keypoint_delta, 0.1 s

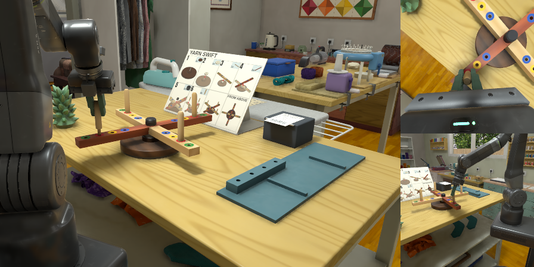R -285 270 937, -1 94 34, 100 0 0, 16. Base. Camera 1399, 1 33 94, 100 -2 0

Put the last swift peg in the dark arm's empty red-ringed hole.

R499506499509501501493500501 B500500500
